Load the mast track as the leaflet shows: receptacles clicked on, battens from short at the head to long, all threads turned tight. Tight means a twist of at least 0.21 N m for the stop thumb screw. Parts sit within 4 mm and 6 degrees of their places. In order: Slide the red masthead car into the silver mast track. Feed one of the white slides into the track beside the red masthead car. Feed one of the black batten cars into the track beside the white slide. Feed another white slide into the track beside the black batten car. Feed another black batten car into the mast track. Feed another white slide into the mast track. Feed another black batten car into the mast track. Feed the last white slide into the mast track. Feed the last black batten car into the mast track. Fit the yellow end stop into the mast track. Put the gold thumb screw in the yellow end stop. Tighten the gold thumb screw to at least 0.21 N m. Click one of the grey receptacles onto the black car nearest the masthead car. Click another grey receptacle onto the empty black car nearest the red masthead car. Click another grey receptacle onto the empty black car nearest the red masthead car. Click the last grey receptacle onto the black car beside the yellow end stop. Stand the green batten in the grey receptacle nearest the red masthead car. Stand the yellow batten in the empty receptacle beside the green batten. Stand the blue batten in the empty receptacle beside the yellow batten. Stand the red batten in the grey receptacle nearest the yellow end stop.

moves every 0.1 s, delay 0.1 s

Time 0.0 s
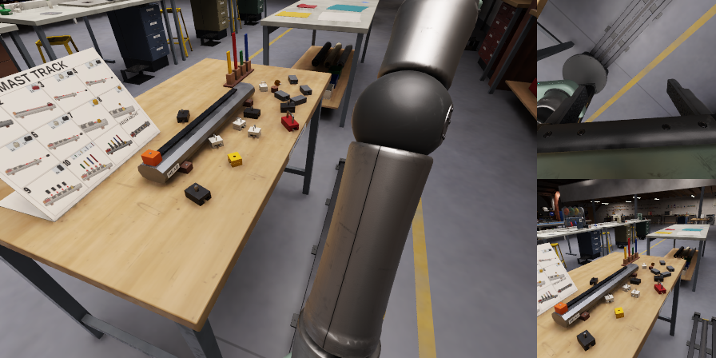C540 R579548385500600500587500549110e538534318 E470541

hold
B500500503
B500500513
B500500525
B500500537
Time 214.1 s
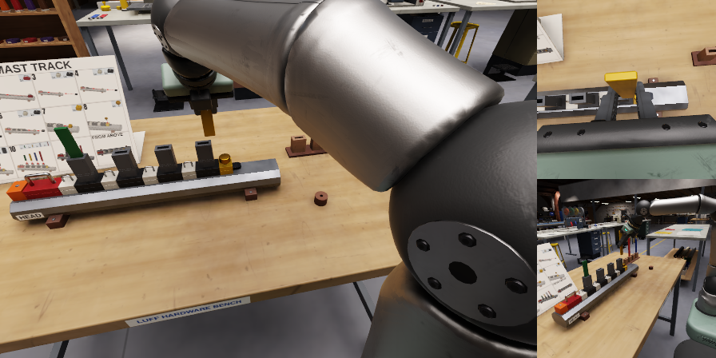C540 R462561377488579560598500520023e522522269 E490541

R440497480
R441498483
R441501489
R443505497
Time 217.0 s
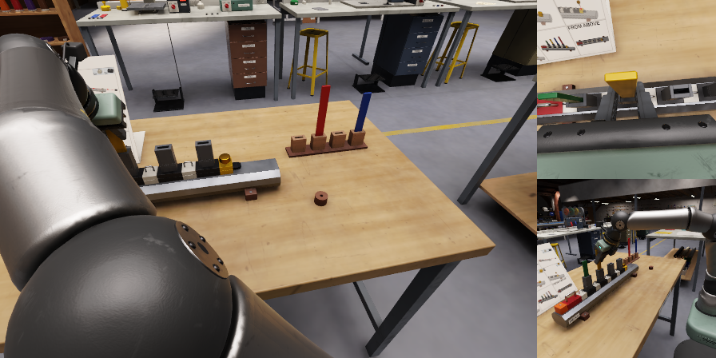C540 R420573372489579560598500518023e484535267 E490541

R500506500
R500506500
R500505500
R500505500
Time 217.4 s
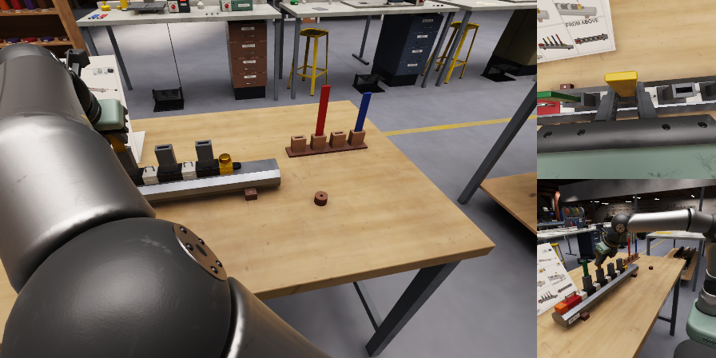C540 R420576372489579560598500518023e484535267 E490541

R500504500
hold
hold
R500500501500500500523
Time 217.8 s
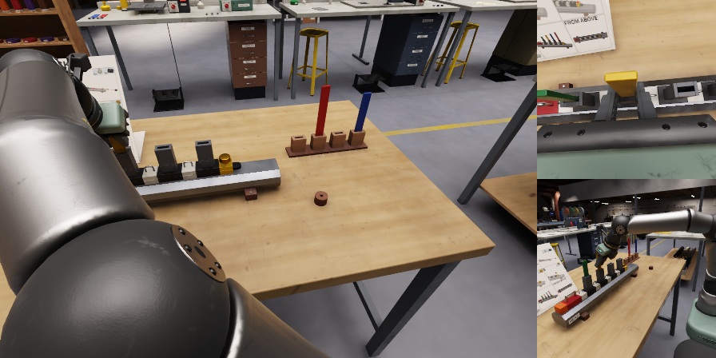C540 R420577372489579560598500518023e484535266 E490541

hold
R500500500
hold
hold
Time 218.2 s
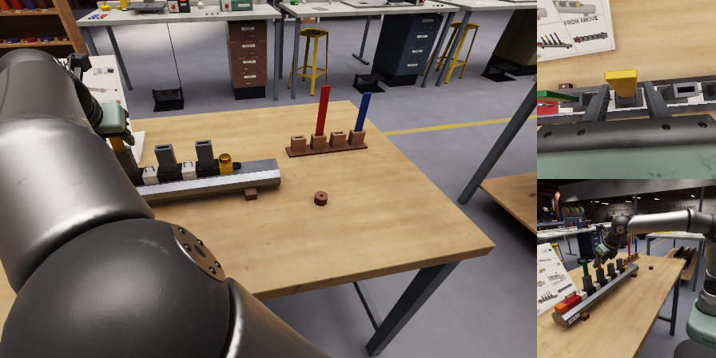C540 R420577372489579560598500518046e484535267 E490541

R501496497
R502490492
R506482484
R511477477
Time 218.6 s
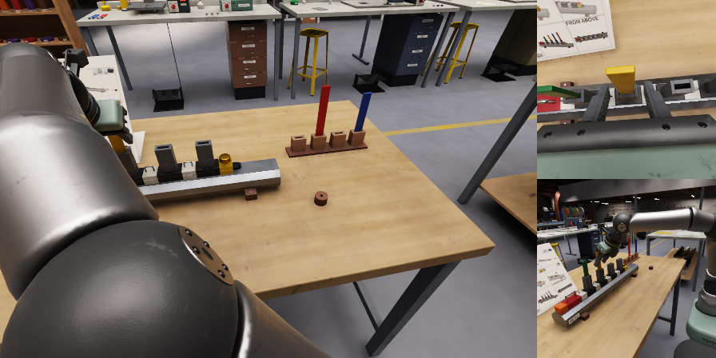C540 R422573369489579560598500518046e487533264 E490541

R525479476
R537485479
R542492487e548482493
R540497496e548485502
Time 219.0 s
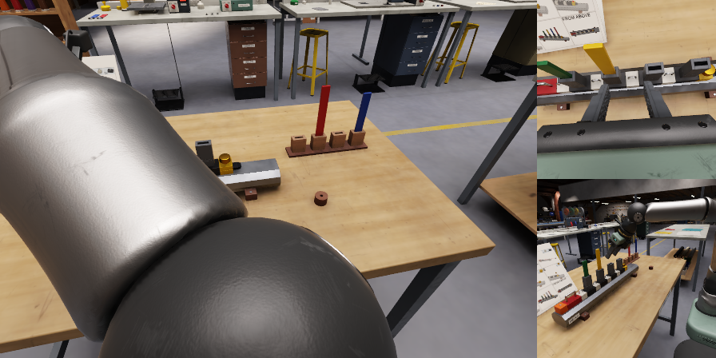C540 R433566360488579560598500519046e500527260 E490541

R539500500e559486521
R538501503e570490542
R533503506e565498549
R531501506e552503536
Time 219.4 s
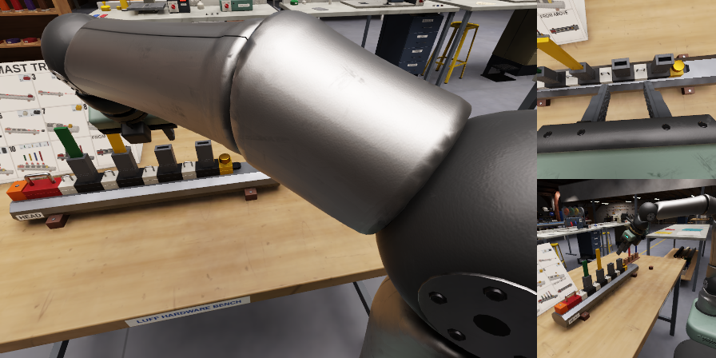C540 R452566361488579560598500518046e533522275 E490541

R531501505e543506524
R542501509e545508516
R552503513
R558504516500499500500
